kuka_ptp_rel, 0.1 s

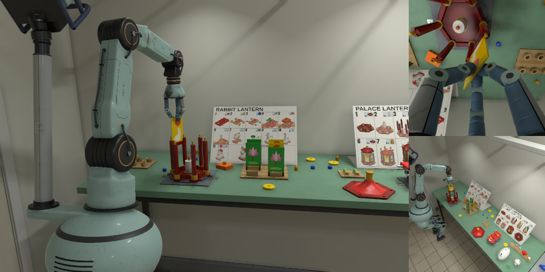R joints 9 0 98 1 72 -72, 400 -67 1059, -2 -2 -100, 46 89 -2, 0, tips 0 -10 146, 5 3 146, -6 3 146. Torso joints 178. Base. Camera -892 -522 1274, 95 24 -21, 24 -97 -4

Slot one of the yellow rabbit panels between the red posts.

PTP_REL {A1 -0.07, A2 0.75, A3 1.95, A4 -0.01, A5 -2.70, A6 0.07}
GRIP(2.3)
